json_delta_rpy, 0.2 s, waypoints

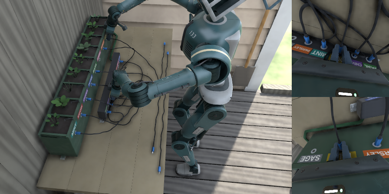R 622 -298 953, 29 -10 -95, -2 99 -11, 11. L 520 117 853, 29 -10 -95, -1 99 -11, 11. Base. Camera 214 1028 1961, 8 -64 -76, -99 -12 -1

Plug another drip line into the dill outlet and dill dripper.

{"right": {"position": {"x": -2.3, "y": -0.2, "z": 1.0}, "rotation": {"roll": 0.0, "pitch": 0.0, "yaw": -0.1}, "grip": 0.00}, "left": {"position": {"x": -1.3, "y": 0.8, "z": 0.3}, "rotation": {"roll": 0.1, "pitch": 0.0, "yaw": 0.1}, "grip": 0.00}}
